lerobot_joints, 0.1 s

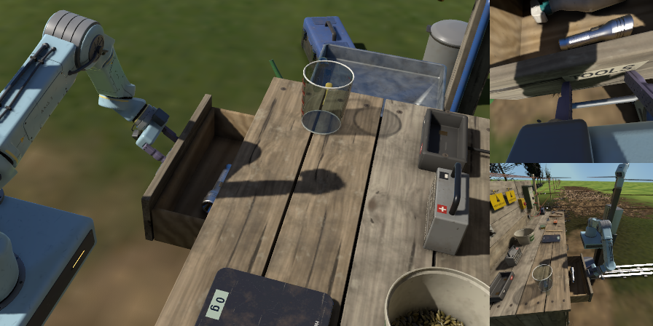R joints -85 67 9 84 -99 77 126, 217 581 784, 81 0 -58, 0 -100 -1, 72. Torso joints 525. Base. Camera 682 -504 1756, -19 73 -66, 96 29 4
{"j1.pos": -84.6, "j2.pos": 67.3, "j3.pos": 8.8, "j4.pos": 83.9, "j5.pos": -99.3, "j6.pos": 77.0, "j7.pos": 126.0, "grip.pos": 100, "t1.pos": 524.7, "forward.pos": 0.0, "left.pos": 0.0, "turn_left.pos": 0.0}

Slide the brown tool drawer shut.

{"j1.pos": -80.7, "j2.pos": 67.5, "j3.pos": 7.1, "j4.pos": 83.2, "j5.pos": -100.6, "j6.pos": 73.7, "j7.pos": 125.6, "grip.pos": 100, "t1.pos": 524.8, "forward.pos": -0.1, "left.pos": 0.0, "turn_left.pos": 0.0}
